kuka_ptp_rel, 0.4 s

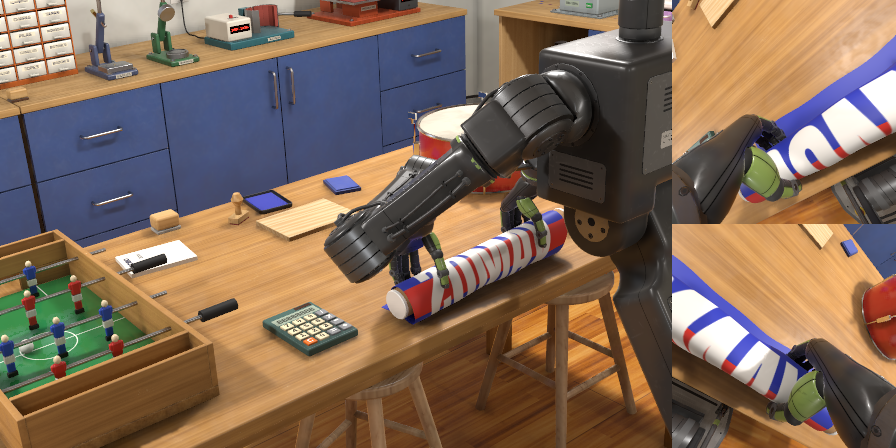R joints 36 37 -66 121 31 -95 69, 342 -117 57, -34 -3 -94, 94 0 -34, 52, tips 15 10 124, 21 77 125, 4 76 125, -13 77 122, -27 78 109. L joints 38 40 -65 115 42 -91 64, 350 138 49, -46 1 -89, -89 -1 46, 55, tips 15 -8 124, 21 -78 125, 4 -79 125, -13 -81 121, -28 -76 109. Torso joints 456. Base. Camera -843 1207 851, 75 -54 -39, -60 -79 -6

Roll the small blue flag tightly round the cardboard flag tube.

R: PTP_REL {A1 -1.03, A2 1.54, A3 1.06, A4 0.55, A5 0.63, A6 2.92, A7 -0.23}
R: GRIP(37.0)
L: PTP_REL {A1 0.85, A2 0.30, A3 0.86, A4 1.40, A5 1.27, A6 -1.68, A7 0.27}
L: GRIP(40.5)
L: SET_ring({ring_x -0.1, ring_y 0.9, ring_z 0.1})
